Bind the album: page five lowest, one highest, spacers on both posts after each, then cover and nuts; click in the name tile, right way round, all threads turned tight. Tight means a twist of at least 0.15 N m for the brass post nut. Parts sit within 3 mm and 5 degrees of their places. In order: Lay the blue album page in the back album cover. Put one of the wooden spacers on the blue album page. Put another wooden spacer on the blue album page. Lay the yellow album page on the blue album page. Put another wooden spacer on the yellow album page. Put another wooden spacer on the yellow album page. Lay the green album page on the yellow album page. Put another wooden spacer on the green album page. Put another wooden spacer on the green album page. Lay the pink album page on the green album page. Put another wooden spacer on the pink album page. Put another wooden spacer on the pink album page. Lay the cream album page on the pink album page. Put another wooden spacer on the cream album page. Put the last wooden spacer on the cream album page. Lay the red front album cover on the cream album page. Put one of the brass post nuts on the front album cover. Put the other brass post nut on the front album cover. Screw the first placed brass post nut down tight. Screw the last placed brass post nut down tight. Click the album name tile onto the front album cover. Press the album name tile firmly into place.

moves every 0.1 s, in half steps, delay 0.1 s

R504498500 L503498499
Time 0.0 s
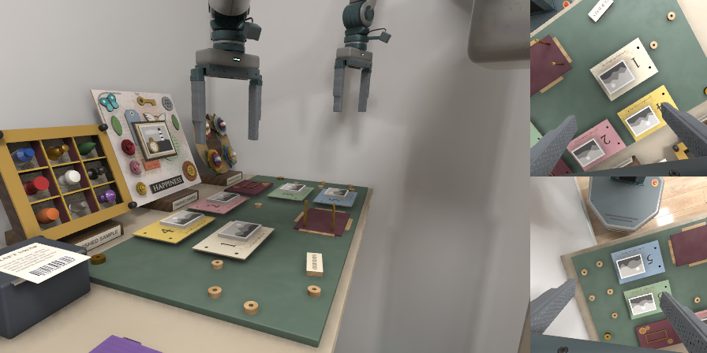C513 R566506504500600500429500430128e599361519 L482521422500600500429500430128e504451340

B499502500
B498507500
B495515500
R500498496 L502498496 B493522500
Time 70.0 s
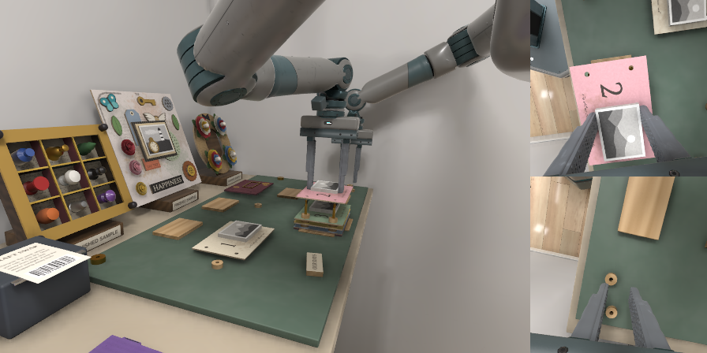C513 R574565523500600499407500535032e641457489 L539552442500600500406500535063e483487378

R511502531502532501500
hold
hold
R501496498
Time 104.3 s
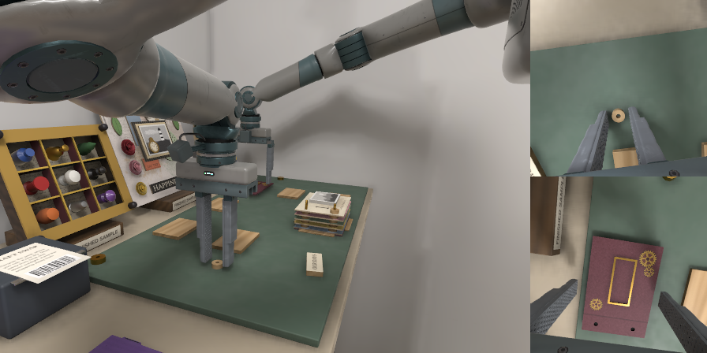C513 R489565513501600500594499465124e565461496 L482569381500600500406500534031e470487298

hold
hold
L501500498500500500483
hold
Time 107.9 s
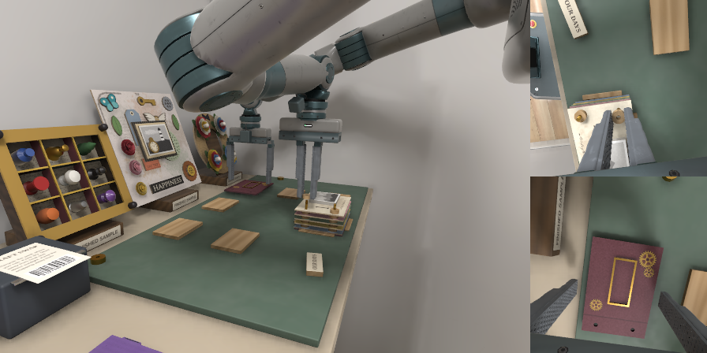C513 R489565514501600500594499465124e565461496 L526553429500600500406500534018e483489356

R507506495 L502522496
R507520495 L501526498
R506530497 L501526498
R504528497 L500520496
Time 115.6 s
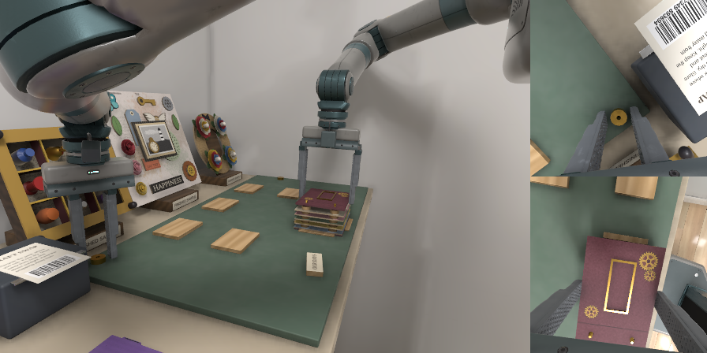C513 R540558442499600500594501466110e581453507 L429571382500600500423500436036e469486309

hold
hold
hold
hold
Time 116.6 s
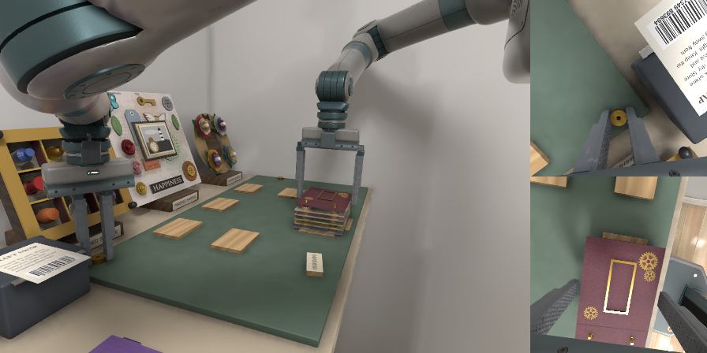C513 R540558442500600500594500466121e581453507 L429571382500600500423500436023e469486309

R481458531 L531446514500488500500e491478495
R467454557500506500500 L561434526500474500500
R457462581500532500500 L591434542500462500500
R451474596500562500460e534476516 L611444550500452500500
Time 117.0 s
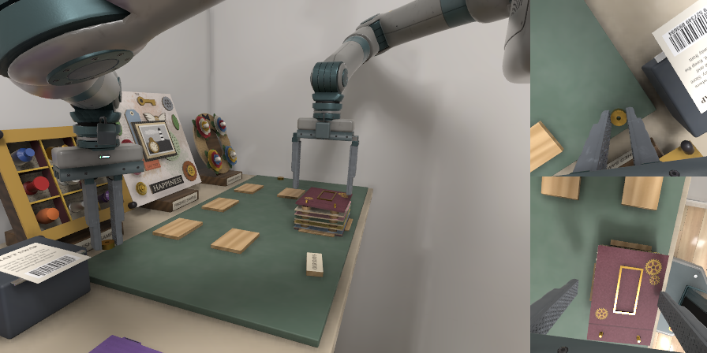C513 R537552448500600500593500464121e582449508 L434563385500600500429500430023e468484307

R452486603500588500460e534490513 L625456558500448500500
R451496608500600500460e530500512 L631464561500446500500
R456502608500606500460e527506510 L633470562501446498500
R458506609502608501465e525512509 L633474560501446498500
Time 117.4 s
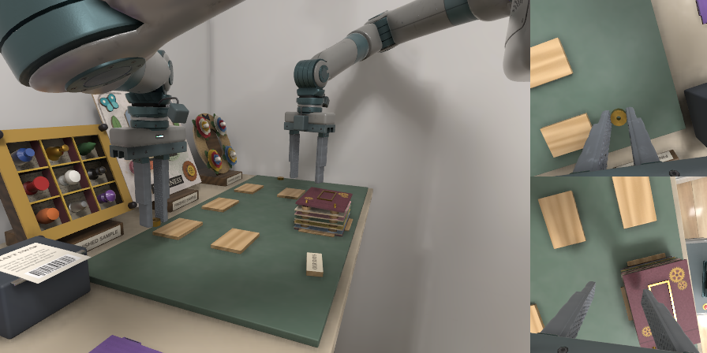C513 R530550462501600500573499432071e588446511 L451557393499600500448500415023e469485309

R462506609502610501500e521512507 L633478560499446497500
R466510611502610501500e518514505 L635480561498446499500
R469512613502610501500e514518503 L635484561500446500500
R472514612502610501500e504518500 L637486562500444500500
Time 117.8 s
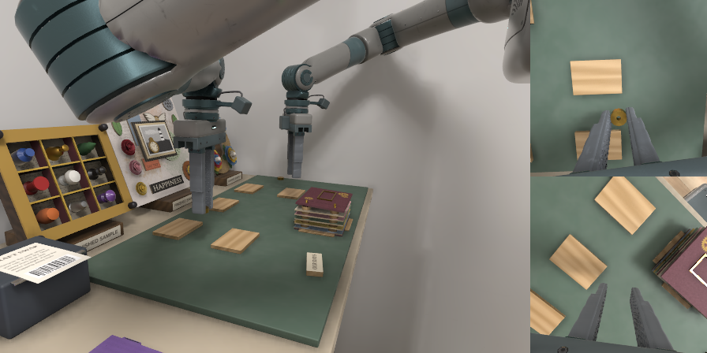C513 R522552482501600500514499401036e593448512 L474553404500600500478500402023e472490318

R474516613502610501500e503518499 L635490561501444498500e535532582
R478516613502610501500e499518497 L635490561501444498500e530514588
R483518613502610501500e497520496 L635492561501446498500e524496590
R485518612502610501500e491522495 L635494561500446500500e531502594
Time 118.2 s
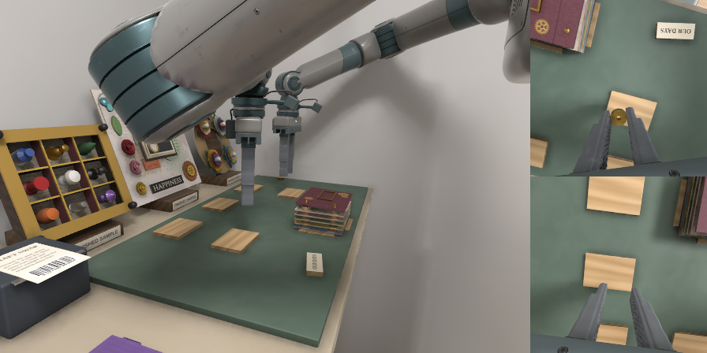C513 R518555500501600499455500411036e594450513 L496552414500600500509500400023e477496330

R487518613502608501500e488522493 L630498558500448500500e534500593
R490518612502608501500e482524491 L623500554500450500500e537502588
R493518612502608501500e477526488 L597500543501460498500e535502571
R494520613502610501500e472530485 L573502530501470498500
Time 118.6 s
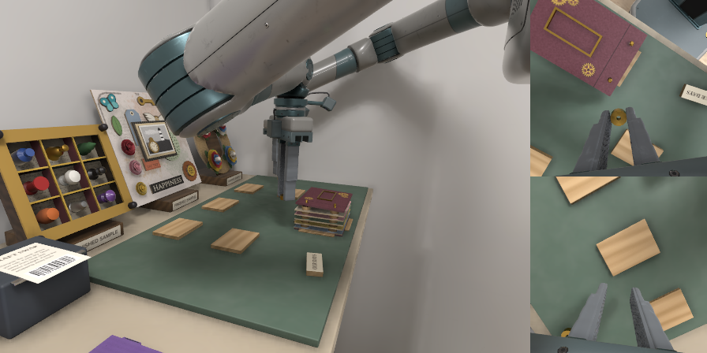C513 R516558516500600499416500445036e593453512 L514552423499600499533500406023e482496345

R497520612502610501500e466534482 L542502515
R500522611502610501500e458538477
R500522611502608501500e446542469
R502522607502604501500
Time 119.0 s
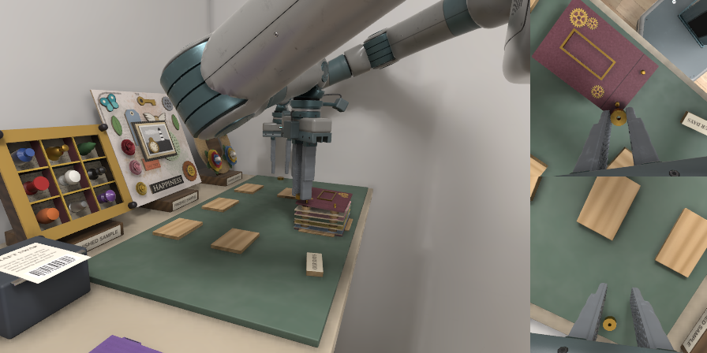C513 R515562536500600499400500510036e589458510 L523552427500600500545500411023e486497351

R501518587502586501500
R502514564502564501500
R501506537503538499500
R502502517503520499500
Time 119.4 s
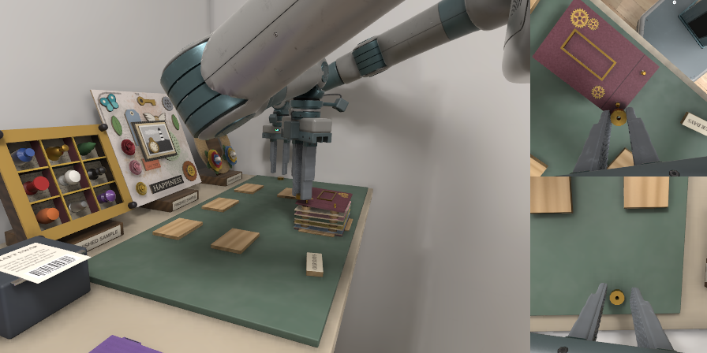C513 R515565551500600499415500553036e580464504 L523552427500600500545500411023e487497352

R501496503
hold
hold
hold
hold
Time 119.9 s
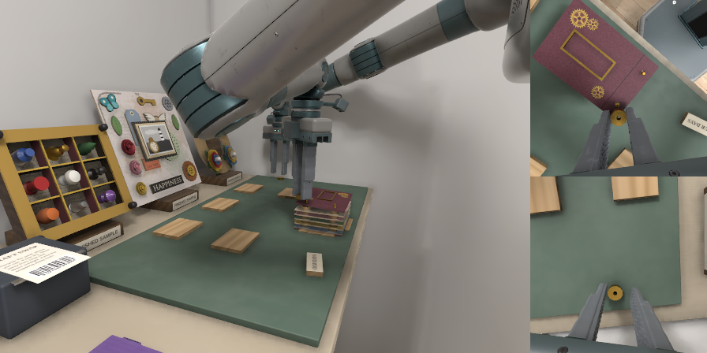C513 R515566552500600500418500558036e578466503 L523552427500600500545500411023e487497352

hold
R501494494 L500498496
R502492492
L498500495
R504494493
hold
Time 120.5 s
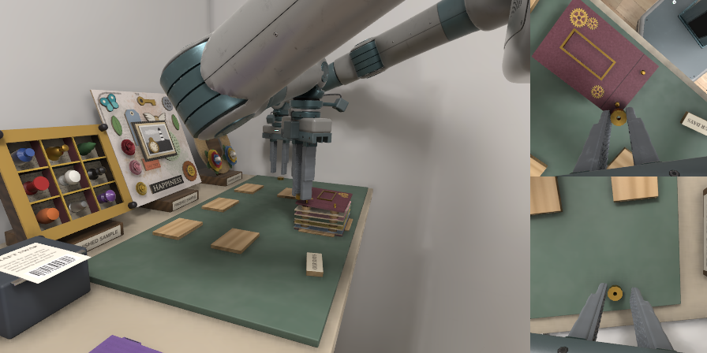C513 R515565552500600500418500558036e578465503 L523552427500600500545500411023e486497351

hold
hold
R507500495 L509498500
R510506494 L516498504
R512518495 L521498507
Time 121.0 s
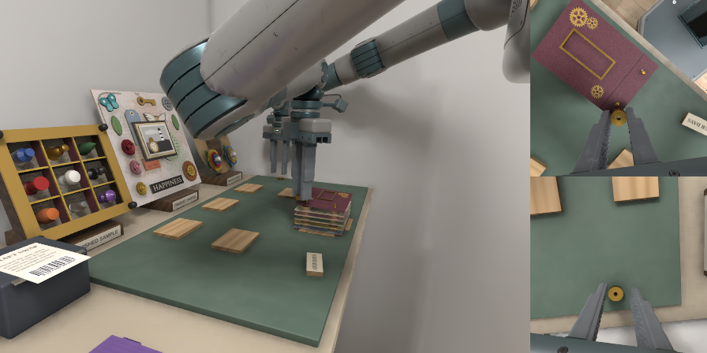C513 R515565552500600500418500558036e579465503 L523552427500600500545500411023e486497351

R507528495 L520498509
R505528496 L515498506
R503520495 L508500502
R503508495 L504504497
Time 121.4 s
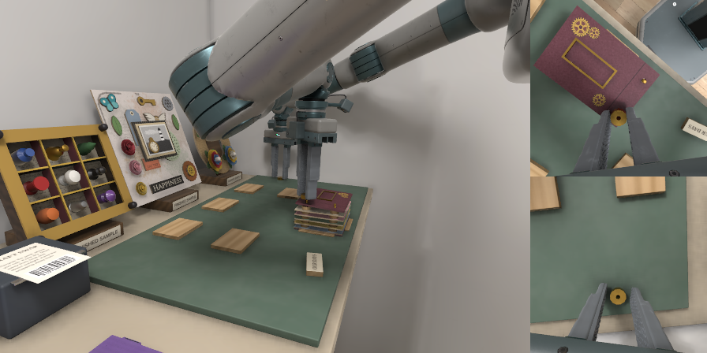C513 R516570552500600500418500558036e578468502 L526552429500600500545500411023e488498354

L504508497
L504510497
R503496495500500500479 L502512496502506501500
R503496495 L501510498502544501500
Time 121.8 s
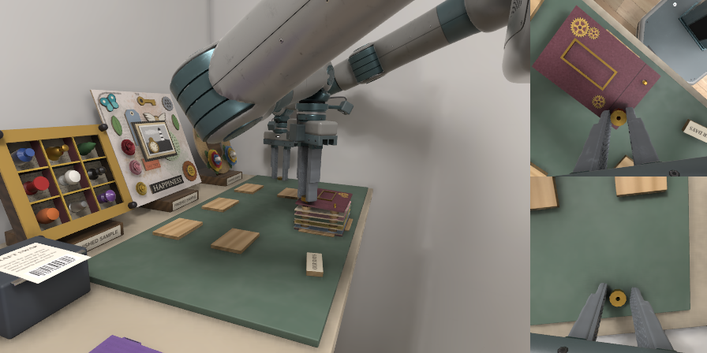C513 R516571552500600500418500558036e577469501 L526554429500600500545500411023e489498354

L499506497500588500500
L501500498500622500500e470448514
L501500498500638500500
L501500498500644500500
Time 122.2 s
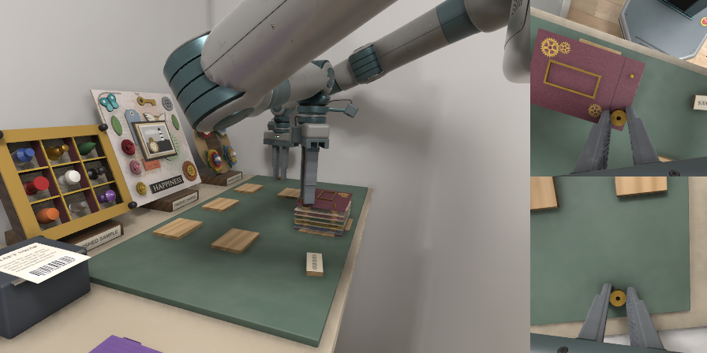C513 R516571551500600500418500558023e577470501 L526555429500600500501500400023e487495354

L501500498500648500500
L501500498500648500500e476442515
L501500498500648500500
L501500498500648500500
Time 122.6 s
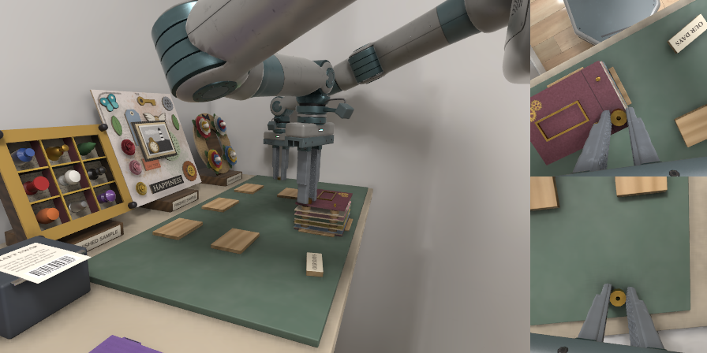C513 R516571552500600500418500558023e577470501 L526555429500600500436500423023e482486356

L501500498500648500500
L501500498500648500500
L503500499500648500500e489452517
L503500499501648498500
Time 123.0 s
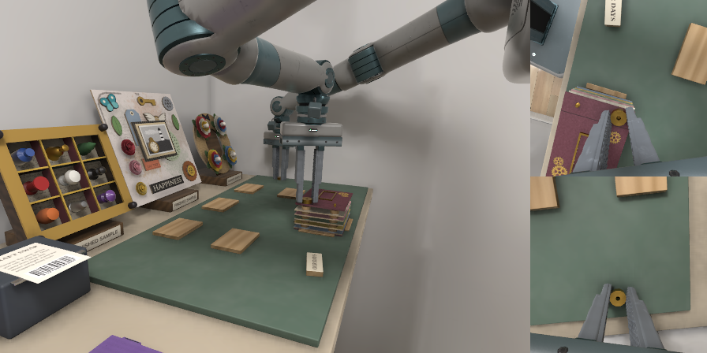C513 R516571551500600500418500558023e577470501 L526555429500600499400500503023e480478359

L503500499501648498500
L503500499501648498500
L503500499502648501500e496458516
L502500496502648501500
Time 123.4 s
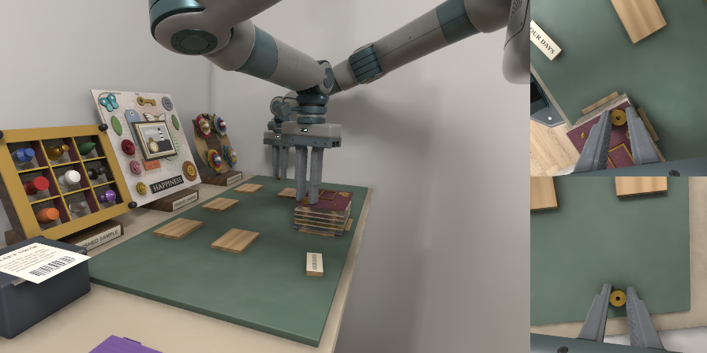C513 R516571552500600500418500558023e577470501 L526555429500600499433501574023e478471361

L502500496502648501500
L501500498502648501500
L501500498500648500500
L501500498500648500500e502466517
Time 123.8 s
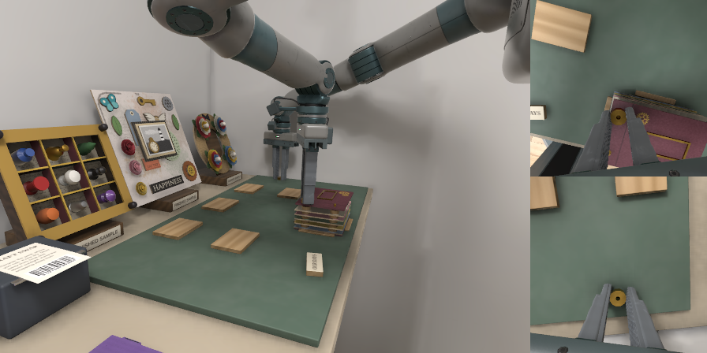C513 R516571552500600500418500558023e577470501 L526555429500600500507500600022e478464363

L501500498501648498500
L501500498501648498500
L501500498501648498500
L501500498501648498500e502468513
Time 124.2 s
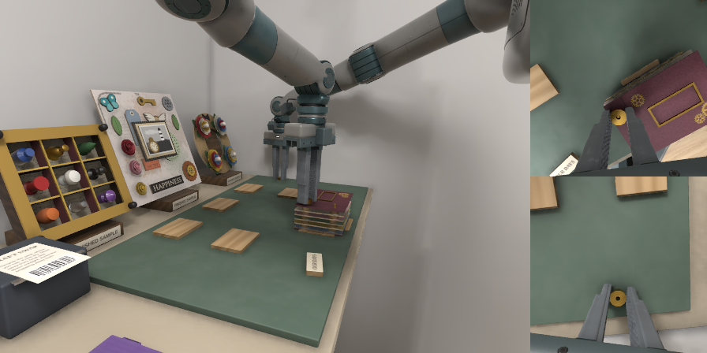C513 R516571552500600500418500558023e577470501 L526555429500600499577500564022e478459366

L503500499501648498500
L503500499501648498500
L503500499501634498512
L503500499501558498500
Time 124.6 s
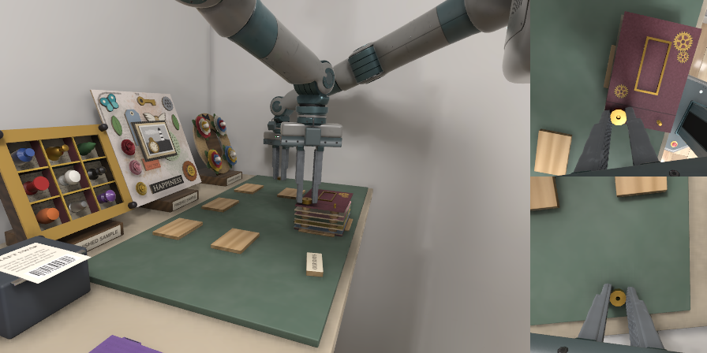C513 R516571552500600500418500558023e577470501 L526555429500600499600500499022e478454368

L503498499500470500500
L501498498502398501500e498518492
L499498497502364501500
L500498496502352501500
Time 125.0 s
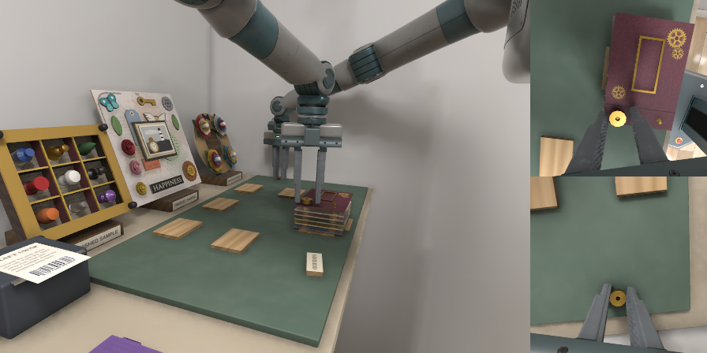C513 R516571552500600500418500558023e577470501 L526555429500600500600500501034e478454368

L500498496500348500500
L502498496500348500500e498530487
L499498497500348500500
L501498498500348500500
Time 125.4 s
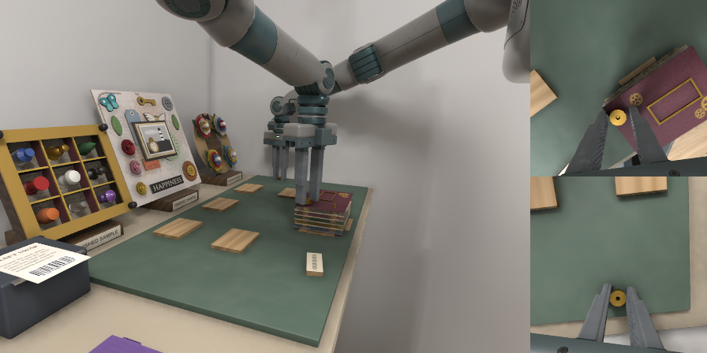C513 R516571552500600500418500558023e577470501 L526555429500600500574500567034e478459365

L501498498500346500500
L501498498500346500500
L500498496500346500500e504538488
L500498496500346500500
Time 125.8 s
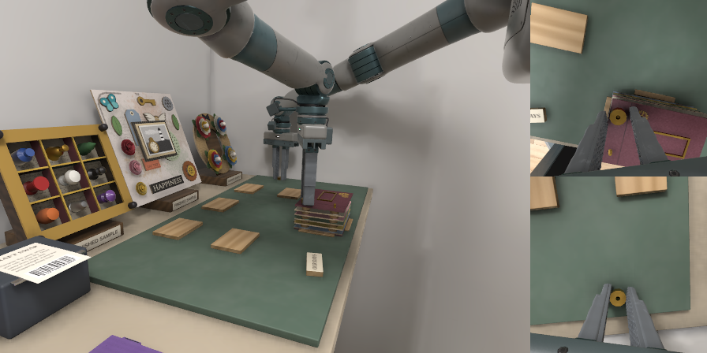C513 R516571552500600500418500558023e577470501 L526555429500600500490500599034e477464363

L500498496499346502500
L501498498500346500500
L501498498500346500500
L499498497500348500500e510544490
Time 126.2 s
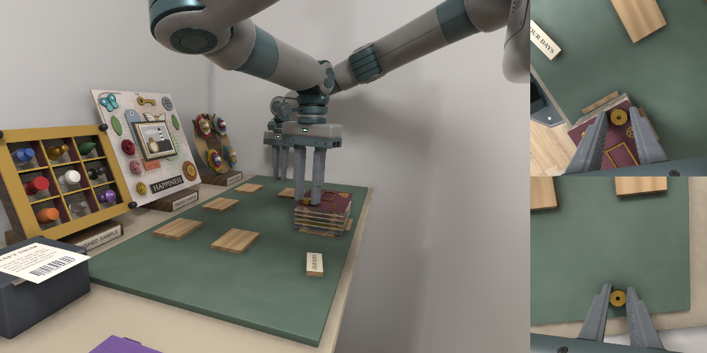C513 R516571552500600500418500558023e577470501 L526555429500600500419500559034e478470361

L500498496500348500500
L502498496500348500500
L502498496500346500500
L502498496500346500500e517548489
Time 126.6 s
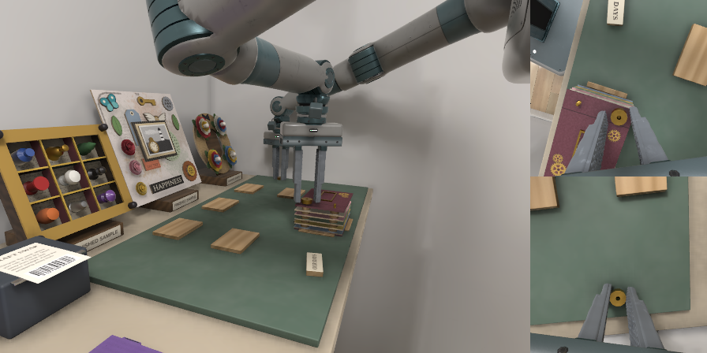C513 R516571552500600500418500558023e577470501 L526555429500600500402500480034e479478358

L499500497500346500500
L499498497500346500500
L499500497500346500500
L500498496500346500500e526554489
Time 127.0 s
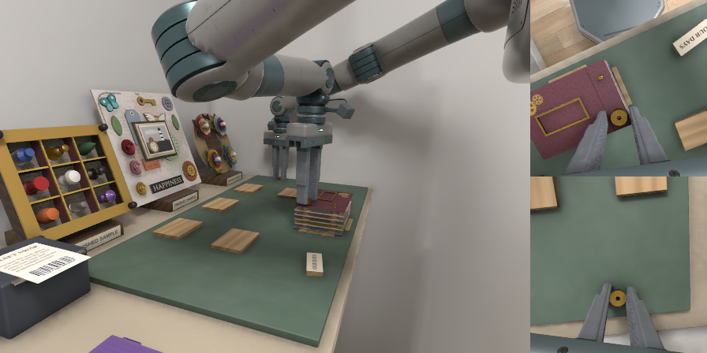C513 R516571552500600500418500558023e577470501 L526555429500600500441500419034e482486356

L502500496500348500500
L501498498499348502500
L501498498499354502500
L500498496500392500500e525538495
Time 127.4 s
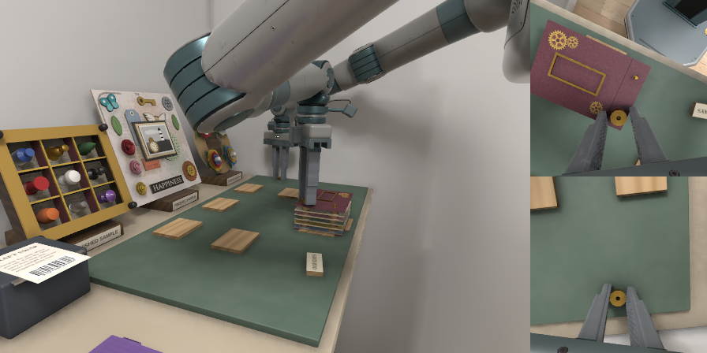C513 R516571552500600500418500558023e577470501 L526555429500600500530500405034e487495354

hold
hold
hold
L501498498
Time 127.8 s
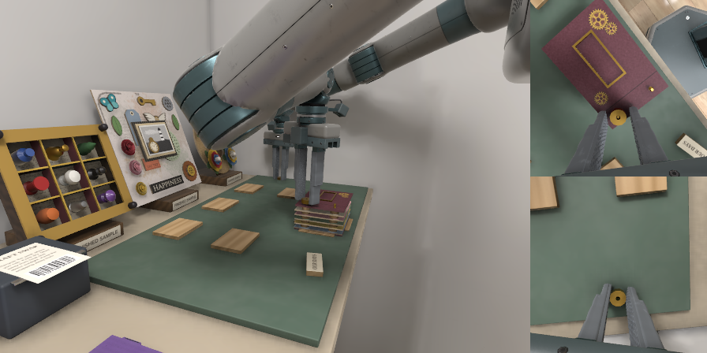C513 R516571552500600500418500558023e577470501 L526555429500600500562500422034e490500353

hold
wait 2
R503482495 L501498498500546500480
R503464490500494500500 L501498498500592500500
R504444475500468500500 L502498496500630500500
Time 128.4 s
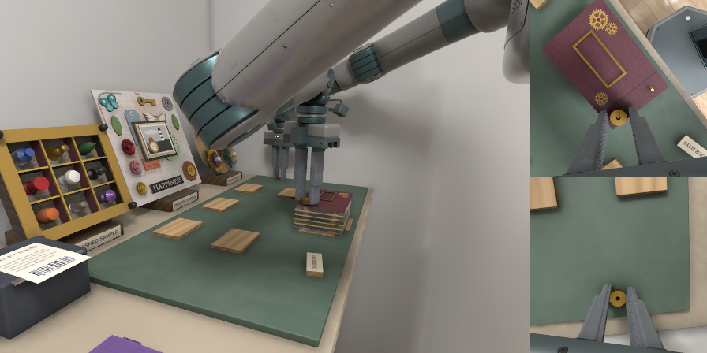C513 R516571551500600500418500558023e577469501 L526555429500600500559500419022e489500353

R507432454500438500500e553438542 L502498496500646500500e467440514
R509432432500412500500 L502498496500650500500
R510440417500396500500 L502498496500652500500
R510452405498388499500 L501498498500652500500e475440516
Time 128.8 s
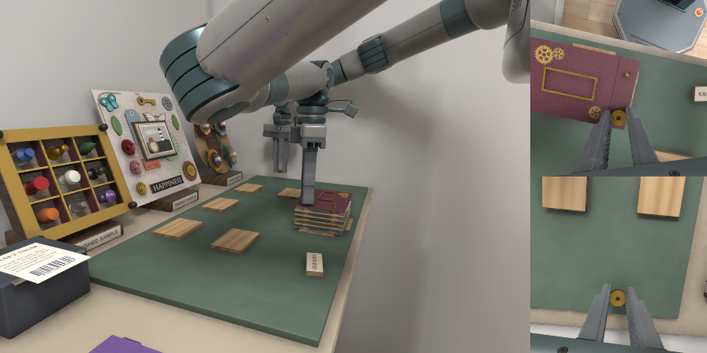C513 R516562547500600501406500535023e586460508 L526555429500600500489500401022e485491355

R510460401498384499500 L501498498500654500500
R511466399498384499500e531472514 L501498498500654500500
R511470399500384500500e526474511 L501498498500654500500
R510476396500384500500e516478508 L501498498500654500500
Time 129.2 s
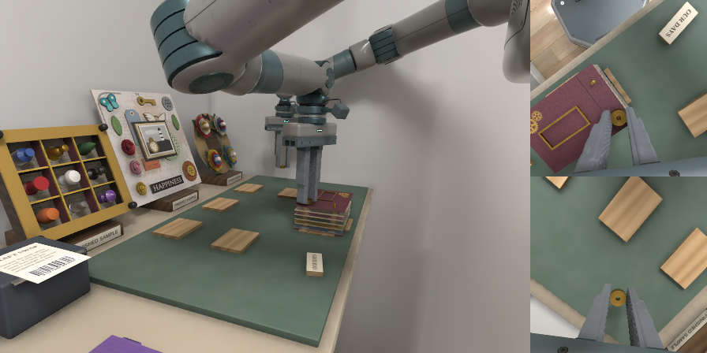C513 R517556534500600501402500481023e594454512 L526555429500600499426500433022e481482357

R510478396498384499500e509484505 L501498498501654498500
R510482396498384499500e505488503 L501498498501654498500
R510484396498384499500e502492501 L501498498501652498500
R510486396500384500500e496492500 L502498496503652499500
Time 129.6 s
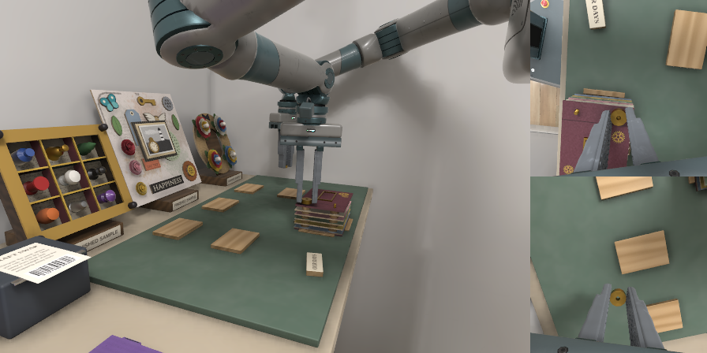C513 R519552516500600500438500421023e598450514 L526555429500600499402500521022e479474360

R510488396500384500500e492494498 L504498497503652499500
R510490396500384500500e484496496 L504498497500654500500
R510492396500384500500e482496495 L504498497500654500500
R510496396500384500500e472496492 L504498497500654500500
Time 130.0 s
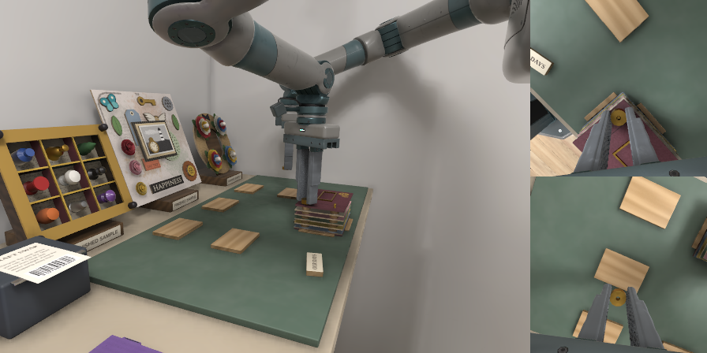C513 R520551500500600500498500400023e598448514 L526555429500600500450500586022e478467362

R511498399500386500500e471498491 L504498497500654500500
R509500412498400499500e469500490 L504498497500654500500
R508504430500422500500e475504491 L504498497500654500500
R507504454500450500500e479502493 L504498497501654498500
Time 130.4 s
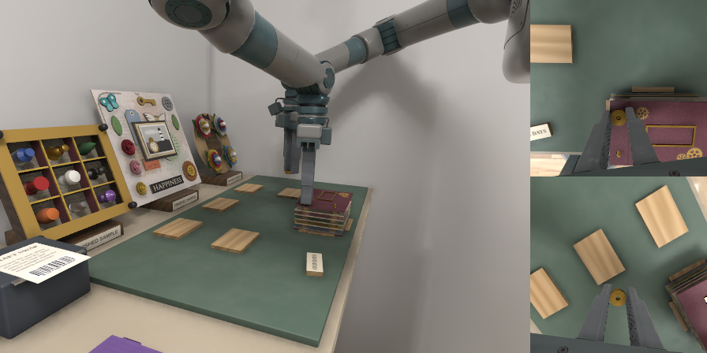C513 R522550485500600500556500417023e594448513 L526555429500600500531500595022e478461365

Re487504495 L504498497501654498500
L502498496500654500500
L502498496500654500500
L502498496500652500500
